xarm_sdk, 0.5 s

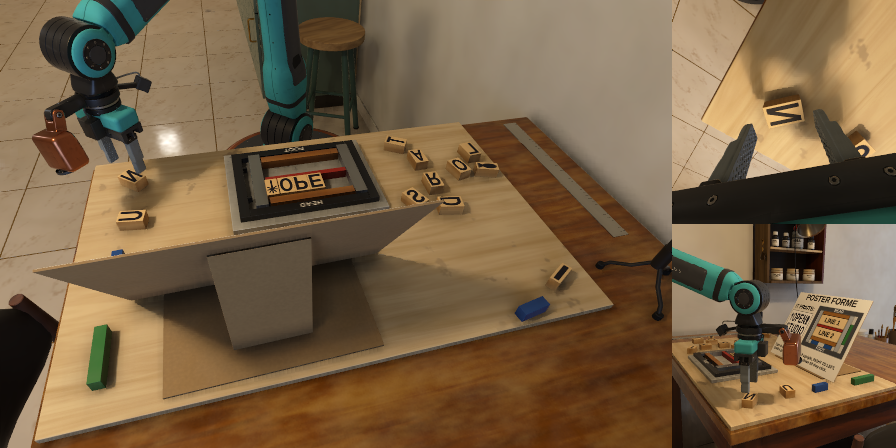R 566 -241 74, 0 1 -100, 39 92 1, 64. Camera 1215 202 593, -70 -2 -71, -6 100 3
arm.set_servo_cartesian([566.0, -241.1, 74.0, 179.5, -0.2, 156.9])
arm.set_gripper_position(492)

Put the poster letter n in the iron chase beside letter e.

arm.set_servo_cartesian([566.5, -240.9, 72.4, 180.0, 0.0, 156.6])
